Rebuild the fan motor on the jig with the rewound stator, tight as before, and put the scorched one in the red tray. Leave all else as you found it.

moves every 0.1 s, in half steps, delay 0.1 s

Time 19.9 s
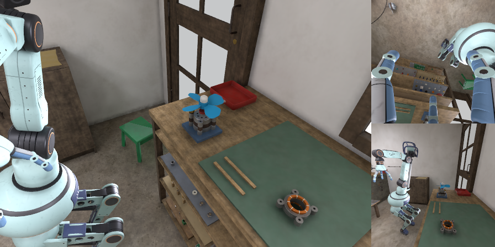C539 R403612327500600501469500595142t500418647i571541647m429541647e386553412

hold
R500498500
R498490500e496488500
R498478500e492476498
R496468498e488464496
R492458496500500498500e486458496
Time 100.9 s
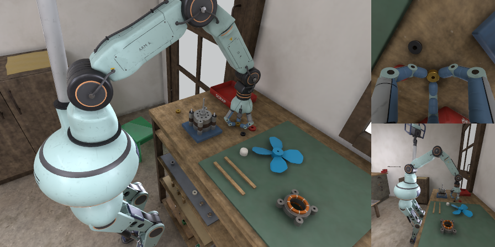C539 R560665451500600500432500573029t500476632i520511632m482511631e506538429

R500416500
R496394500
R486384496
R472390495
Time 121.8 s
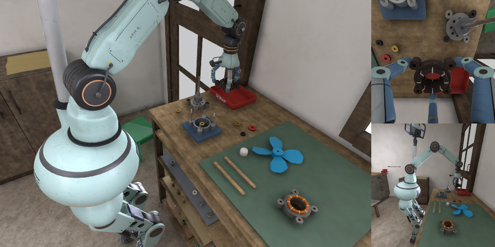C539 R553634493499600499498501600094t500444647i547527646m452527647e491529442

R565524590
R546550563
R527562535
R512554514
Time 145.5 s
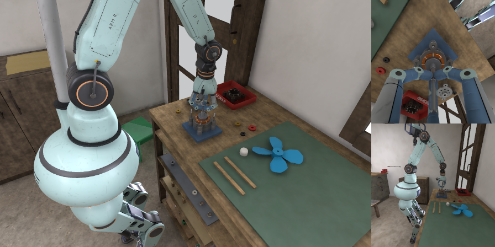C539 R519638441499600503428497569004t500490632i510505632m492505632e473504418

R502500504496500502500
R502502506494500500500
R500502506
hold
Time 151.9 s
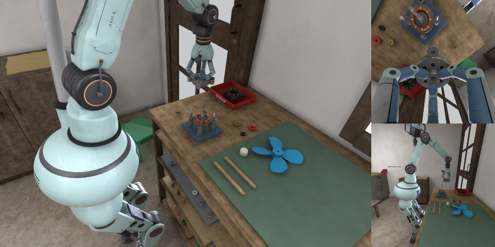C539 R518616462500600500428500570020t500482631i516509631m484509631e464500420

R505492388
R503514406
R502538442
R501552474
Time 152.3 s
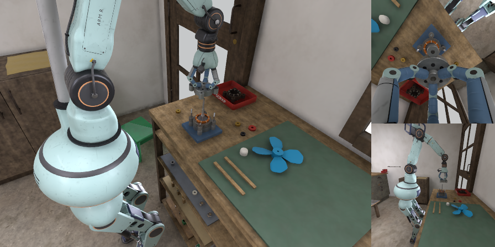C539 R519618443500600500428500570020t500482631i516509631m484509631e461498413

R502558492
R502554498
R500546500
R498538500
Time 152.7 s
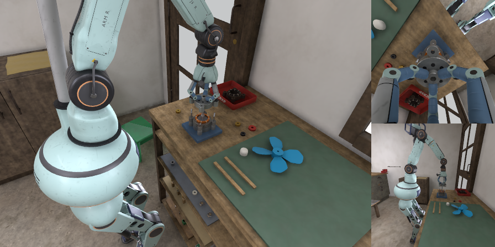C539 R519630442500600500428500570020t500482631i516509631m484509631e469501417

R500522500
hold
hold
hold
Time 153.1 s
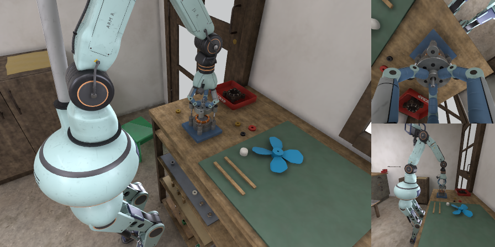C539 R519633442500600500428500570020t500482631i516509631m484509631e471503418

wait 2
R500500500500502500500
R500504500
R500508500500502500500
R500508500
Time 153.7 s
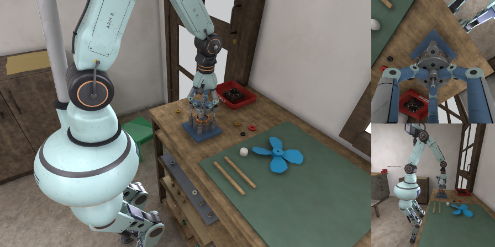C539 R519634442500600500429500570020t500482631i516509631m484509631e471503418

R500508500
R500508500
R500510500
R500510500
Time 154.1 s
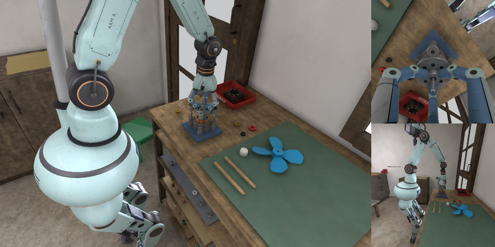C539 R519636442500600499429500571020t500482631i516509631m484509631e473504419

R500510500
R500508500
R500508500m510495493
R500508500
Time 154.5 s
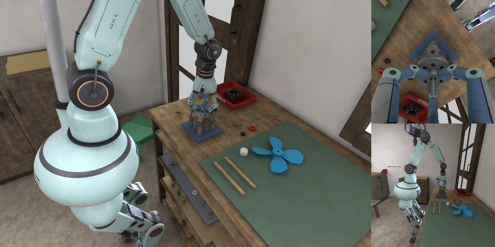C539 R519639442500600499429500571020t500482631i516509631m484509631e474505419

R500510500
R500510500
R500510500
R500508500
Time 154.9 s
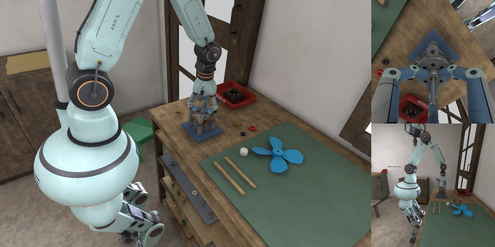C539 R519641442500600500429500571020t500482631i516509631m484509631e476506420

R500508500
R500508500
R500510500
R500510500
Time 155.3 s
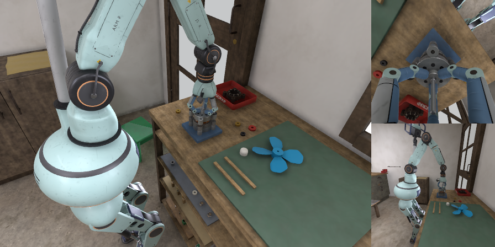C539 R519643442500600500429500571020t500482631i516509631m484509631e477507421

R500510500
R500508500
R500508500
R500506500
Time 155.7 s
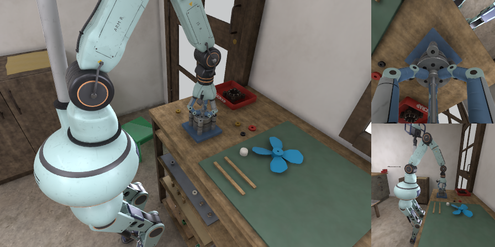C539 R519645442500600499429500571020t500482631i516509631m484509631e479508422

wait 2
Rt500506497i491495495m508496496
Rt500502499i497498498m503499499
R500498500t500499500i501500500m499500500
R500492500t500497500i503502500m497502500
R500472500t500495500i504502500m496502500
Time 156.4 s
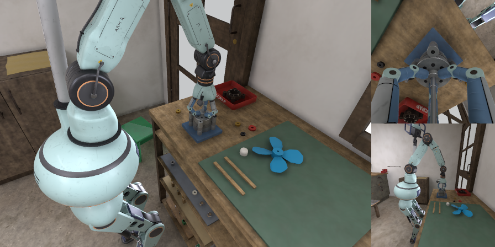C539 R519645442500600499429500571022t500481631i517509631m483509632e479508422

R500446500
R498416500i502501500
R498392500t500498501i501501501m498501501
R494386506500506500500i501501501
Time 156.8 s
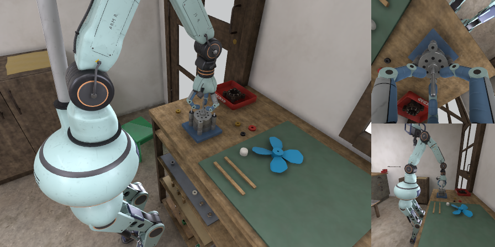C539 R519628442500600500429500571030t500476631i520511631m480511632e467501416

R485398518500514500500i501501501m499501501
R463460545500526502500
R444530570500536502500m499501500
R436564582500540502500
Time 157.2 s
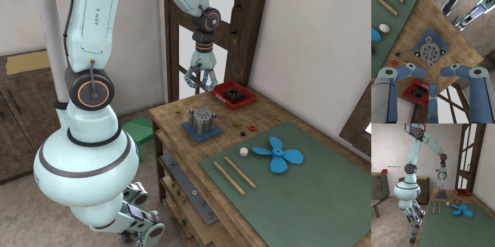C539 R511619450500600499443501582033t500475632i521512632m479512632e459497414

R436568584500542500500
R434570580502542500500
R438572576502538500500
R450580561502530502500
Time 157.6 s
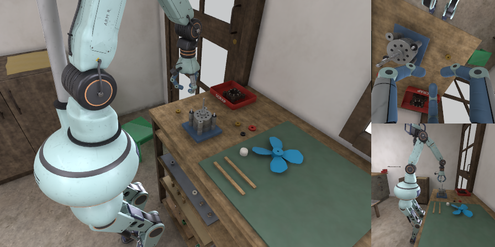C539 R499631465500600499467501594033t500475632i521512632m478512632e463502427

R463588545502524502500
R481590525502516500500
R492586510502510500500
R496572502
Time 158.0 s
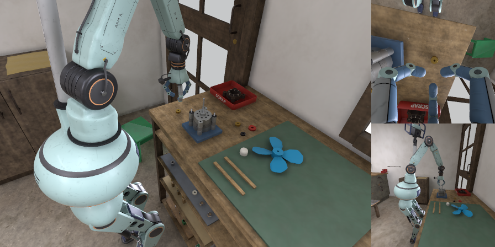C539 R492652473500600499483501599033t500475632i521512632m478513632e471512441

R500556500
R500532500
hold
hold
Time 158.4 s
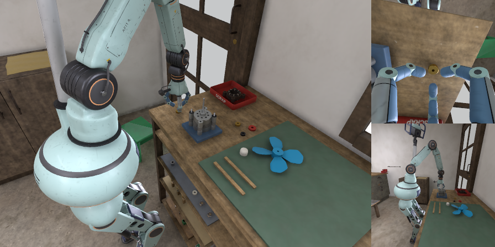C539 R492660473500600499483500599033t500475632i521512632m478513632e474517445

hold
hold
R500516500
R500530502
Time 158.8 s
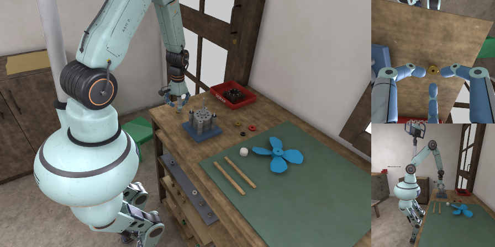C539 R492660473500600500483500599033t500475632i521512632m478513632e475518446

R502536502
R502532500
R500520498
hold
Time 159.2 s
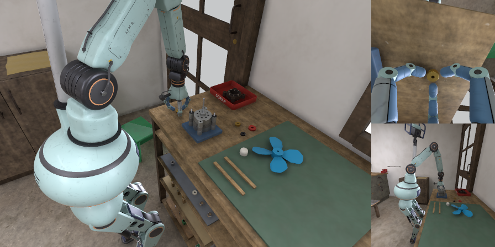C539 R493667474500600500483500599033t500475632i521512632m478513632e478523449

hold
hold
Rt500506500i495498500m505497500
Rt500512500i490494500m510494500
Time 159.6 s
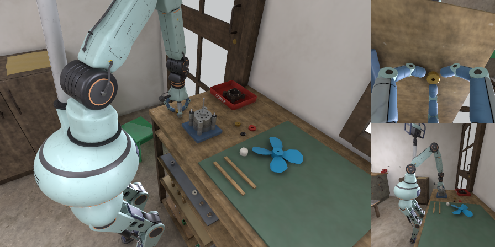C539 R493667473500600500483500599028t500478632i519511632m480511633e478523449

Ri490494500m510494500
Rt500499500i499500499m501500499
Rt500499498i498499496m503499496
Rt500502496i494496494m506497494
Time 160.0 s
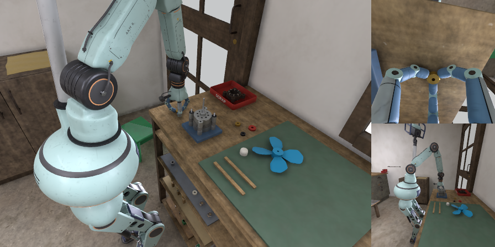C539 R492667473500600500483500599020t500481632i516509632m484509632e478523449

R500496502t500504496i493496495m507496495
R500478500t500506497i492496496m508496496
R500454500t500505498
R500422500
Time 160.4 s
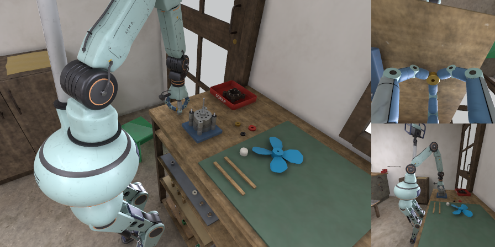C539 R493662474500600500483500599018t500483631i515509631m485508631e475519446

R500396500
R502380496500504500500i493495496
R510378490500510500500m507496496
R533394469500518502500
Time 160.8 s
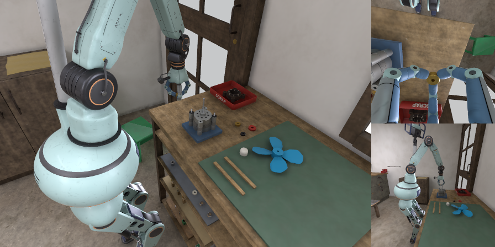C539 R493638473500600500486500599018t500483631i515508631m485508631e464504431

R558420444500524502500
R580442428498532500500
R588460417498540500500
R590470415498542500500
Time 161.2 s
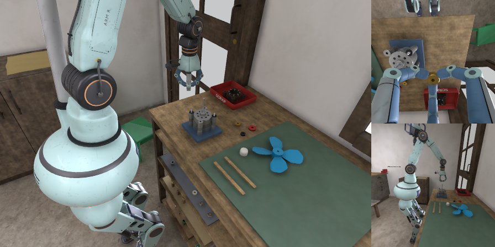C539 R511623456499600501514499599018t500483631i515508631m485508631e462500419

R590472415498542500500
R588484417498538498500
R578502428498532498500
R553530452498524500500
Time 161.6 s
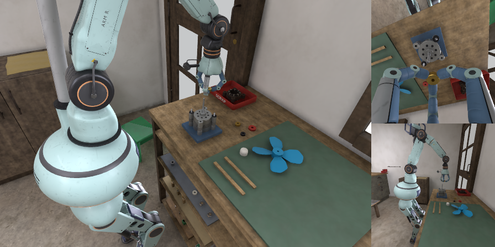C539 R527621442499600501537500593018t500483631i515508631m485508631e468501415

R527554475498516500500
R510564492500508498500
R502560498
R500552498
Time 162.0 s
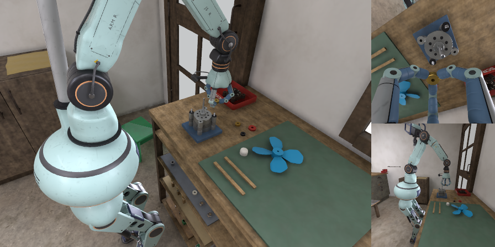C539 R531633439499600501544500590018t500483631i515508631m485508631e477506417

R500542500
R500526500
hold
hold
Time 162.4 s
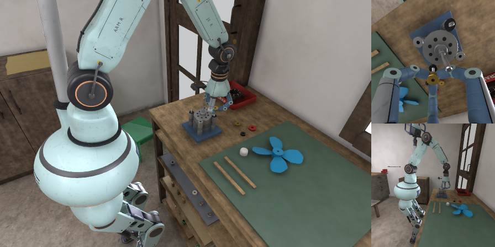C539 R531639439500600500544500590018t500483631i515508631m485508631e480508419

hold
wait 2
R500502500
R500506500
R500510500
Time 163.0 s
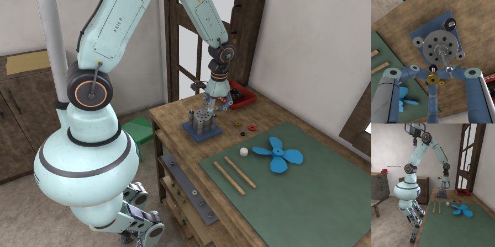C539 R531640439500600500544500590018t500483631i515508631m485508631e481508419

R500510500
R500510500
R500510500
R500510500
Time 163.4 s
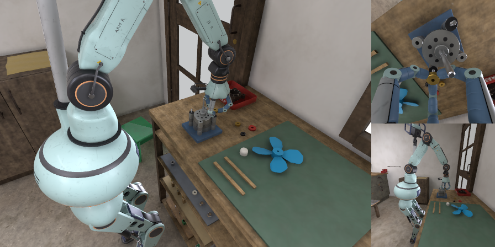C539 R531642439500600500544500590018t500483631i515508631m485508631e482509419

R500510500
R500510500
R500510500
R500508500
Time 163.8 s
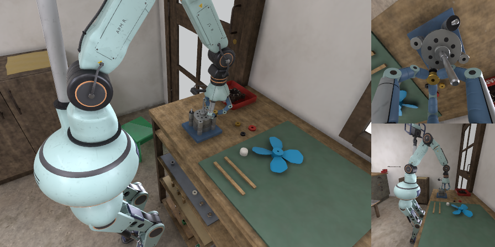C539 R531644439500600500544500590018t500483631i515508632m485508631e483511420

R500506500
R502504500
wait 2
Rt500504498i495496497m504497498
R500500500t500501499i498499499m502499499
R500498500t500499500i501501500m499501500
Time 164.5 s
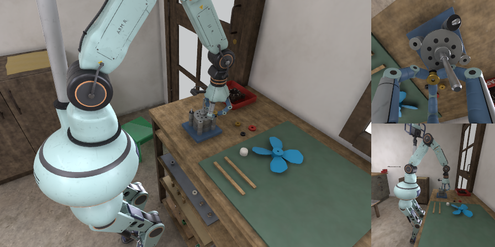C539 R531644439500600500544500590019t500482631i516508632m484508632e484511420

R502494500t500497500i503502500m498502500
R502472500t500495500i504502500m496502500
R500444500t500494500i505503500m495503500
R504410502500496500500t500496501
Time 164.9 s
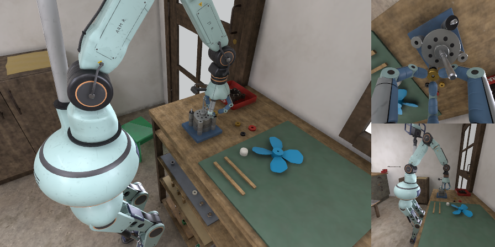C539 R531636439500600501543500590030t500476631i520511632m480511632e480508418

R514400506498490500500m498502501
R551440519498482500500m499501501
R585504534500474502500
R603546541500470502500
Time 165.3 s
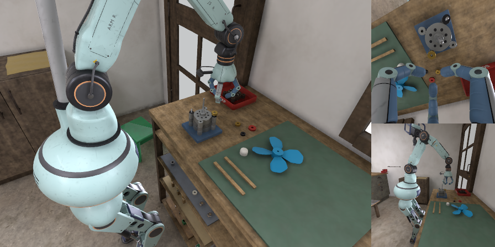C539 R544627444499600500529500596033t500475632i522512632m479512633e479508418

R601564539500468500500
R579578532500474498500
R561588524500480498500
R534592515502486498500
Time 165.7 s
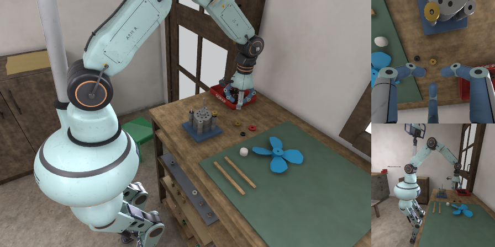C539 R558642450499600499513501599033t500475632i522512632m479512633e497524425

R516592506502492498500
R504578500500496498500
R500560500
R498534500
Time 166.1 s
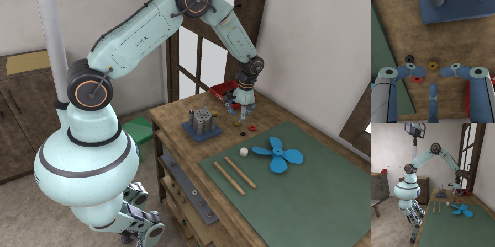C539 R560658451499600499509501600033t500475632i522512632m479512633e504534428

hold
R498502500
hold
R500500500
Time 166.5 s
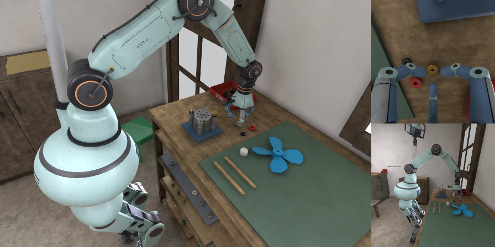C539 R560660451500600500509500600033t500475632i522512632m479512633e504535428

hold
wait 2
R500516500
R500530498
R500536498
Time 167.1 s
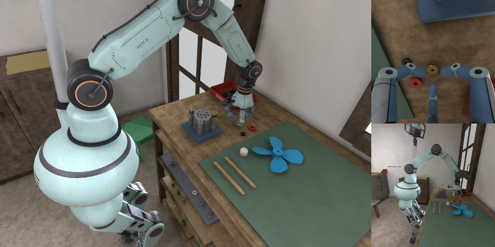C539 R560662451500600500509500600033t500475632i522512632m479512633e505537429

R500530498
R500520500
hold
hold
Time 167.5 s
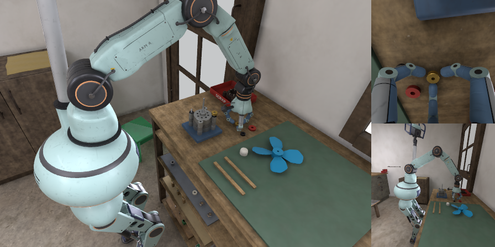C539 R560667451500600500509500600033t500475632i522512632m479512633e507540429

hold
Rt500512500i490495500m510494500
hold
Rt500511500i490495500m510494500
Rt500498498i499499498m502499497
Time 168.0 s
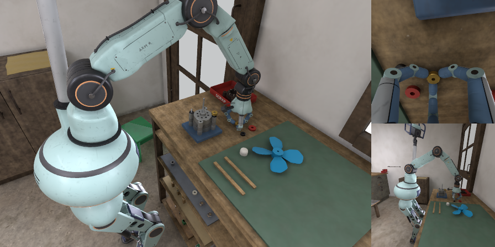C539 R560667451500600500509500600019t500484633i516509634m484509634e507540429

Rt500500497i495497495m506497494
Rt500504495i492495492m509495491
R502488500i492496494m508496494
R500466500m507497496
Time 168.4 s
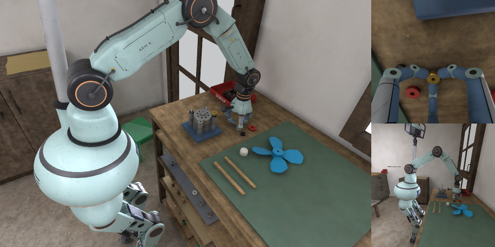C539 R560667451500600500509500600019t500482632i516508631m485508631e507539429

R500436500t500504497i493497496
R500408500
R500388500
R498378500
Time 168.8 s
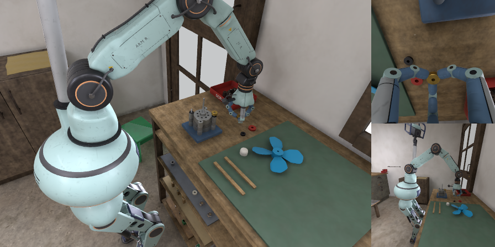C539 R560648451500600500509500600019t500483631i516509631m485508632e500528426

R484382498500496500500
R456394495500488502500
R422420492500484502500
R394454491500480500500
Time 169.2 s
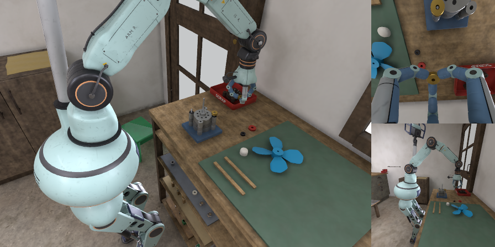C539 R554627450500600500503500600019t500483631i516509631m485508632e486513422

R378478489500478500500
R374486490500476502500
R376488488498476502500
R376492488498476502500
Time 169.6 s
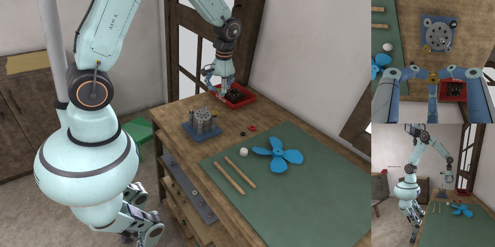C539 R528622447501600500487500599019t500483631i516509631m485508632e467501416

R396508491500480502500
R426536494500486502500
R460556497500492502500
R486560500500494502500
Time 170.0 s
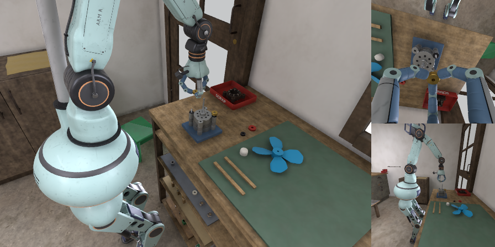C539 R508628445501600500474500596019t500483631i516509631m485508632e461498415

R498556500
R500548500
R500534500t500504498i494496496
R500516500
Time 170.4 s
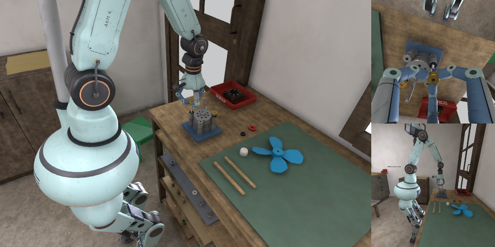C539 R507638445500600500472500596019t500483631i516509631m485508632e468502420

hold
hold
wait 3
R500502500
R500506500
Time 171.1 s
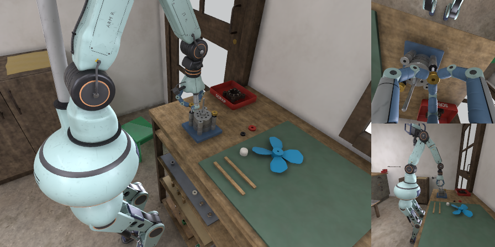C539 R507639445500600500472500596019t500483631i516508631m485508632e469502420

R500508500
R500508500
R500510498
R500510498
